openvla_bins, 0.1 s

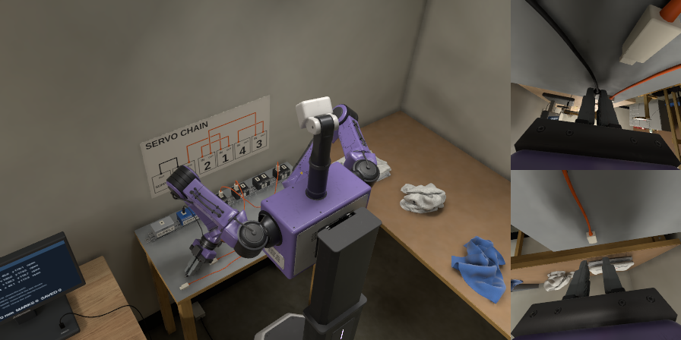R 281 101 2082, 61 20 77, -59 -54 60, 26. L -255 397 1832, -53 83 14, 66 51 -55, 11. Base. Camera 1550, 0 -74 -67

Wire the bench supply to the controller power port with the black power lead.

128 128 128 128 128 128 70 127 122 126 141 129 125 0 128 128 128
